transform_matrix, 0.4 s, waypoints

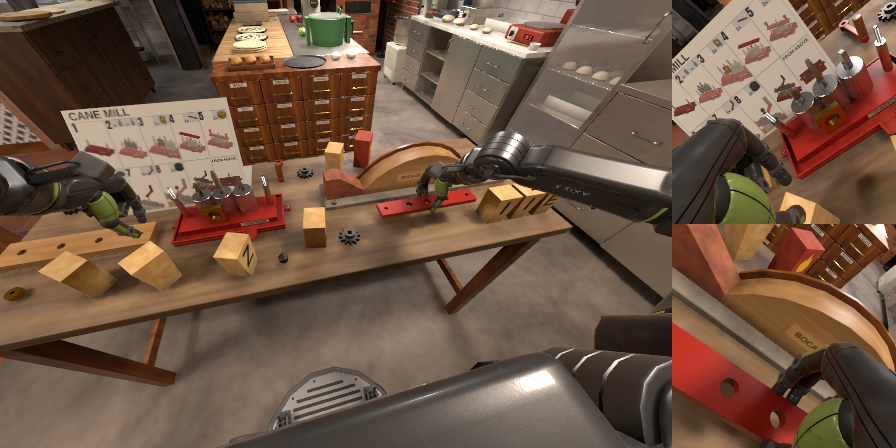R 472 -365 903, 0 0 -100, 100 -1 0, 37, tips 15 20 124, 25 73 125, 6 73 125, -10 43 56, -22 42 51. L 443 273 1007, 1 0 -100, -100 0 -1, 10, tips 15 -29 124, 15 -64 125, 6 -43 74, -10 -41 66, -21 -39 59. Base. Camera 98 -19 1318, 64 -15 -76, -23 -97 0
right matrix: 0.009 1.000 -0.002 0.472 1.000 -0.009 0.002 -0.365 0.002 -0.002 -1.000 0.903; gripper: 0.037; thumb: 0.015 0.020 0.124; index: 0.025 0.073 0.125; middle: 0.006 0.073 0.125; ring: -0.010 0.043 0.056; little: -0.022 0.042 0.051
left matrix: -0.001 -1.000 0.007 0.443 -1.000 0.001 0.001 0.273 -0.001 -0.007 -1.000 1.007; gripper: 0.010; thumb: 0.015 -0.029 0.124; index: 0.015 -0.064 0.125; middle: 0.006 -0.043 0.074; ring: -0.010 -0.041 0.066; little: -0.021 -0.039 0.059
base: 0.000 0.000 0.000

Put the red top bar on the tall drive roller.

right matrix: 0.008 1.000 -0.003 0.473 1.000 -0.008 0.002 -0.364 0.002 -0.003 -1.000 1.016; gripper: 0.023; thumb: 0.019 0.063 0.107; index: 0.022 0.049 0.118; middle: 0.005 0.051 0.117; ring: -0.011 0.042 0.057
left gripper: 0.009; thumb: 0.015 -0.030 0.124; middle: 0.006 -0.044 0.075
